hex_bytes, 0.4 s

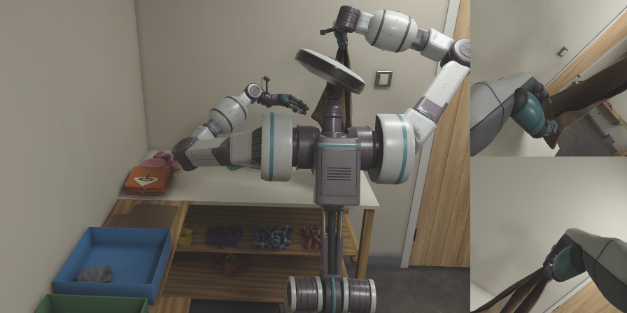R 469 325 1945, 27 83 49, 0 -51 86, 0, tips 21 49 154, 29 68 155, 5 63 154. L 314 633 1972, 78 36 -51, -50 -14 -86, 41, tips 21 -27 153, 30 -89 154, 6 -88 154. Base. Camera 1815, 0 41 91, 100 0 0

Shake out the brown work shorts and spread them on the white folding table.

800800800800800800FF980080080080080080080080080089277890472279577DA8F800800800800800800800800800800800800
